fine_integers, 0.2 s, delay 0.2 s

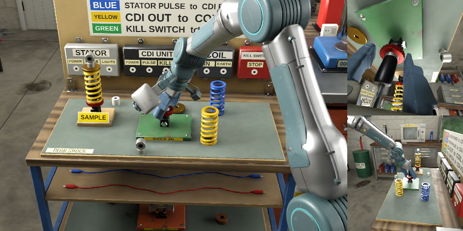R 647 198 87, 31 30 -90, -70 71 0, 66. Base. Camera -477 437 777, 83 -21 -52, -25 -97 0
64650,19791,8699,-10302,25198,2281,6630,0,0,0

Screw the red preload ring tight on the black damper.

63445,17730,8622,-19959,19651,4377,6629,21,11,-1
